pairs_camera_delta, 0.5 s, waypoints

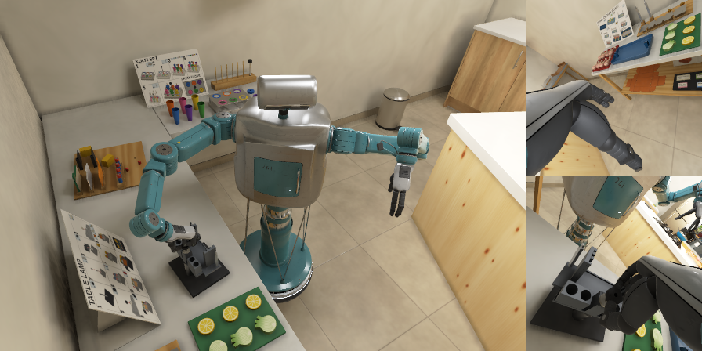R -266 249 1175, -5 74 67, 91 -25 34, 11, tips 16 28 107, 18 64 108, 6 45 63. L 444 87 1177, -3 75 66, 18 -64 74, 96, tips 15 12 123, 21 -106 124, 4 -106 125. Base. Camera 1129, 3 -75 -66

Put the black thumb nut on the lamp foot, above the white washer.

R: position x=+0 y=+8 z=+7 grip=-11 thumb thumb_x=-1 thumb_y=+3 thumb_z=-2 index index_x=+1 index_y=-8 index_z=-4 middle middle_x=+0 middle_y=+0 middle_z=+0 | L: position x=+0 y=+0 z=+0 | base forward=+0 left=-1 turn_left=+0.0
